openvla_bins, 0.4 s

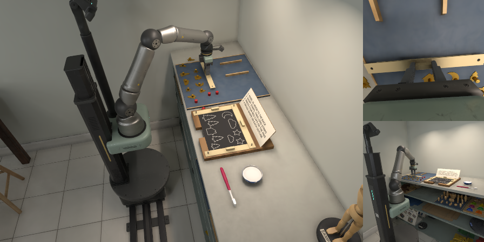R 157 -306 1662, 8 70 71, 16 69 -70, 39. Base. Camera 1010, -8 -70 -71

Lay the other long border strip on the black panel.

120 150 73 128 128 128 0 128 128 128
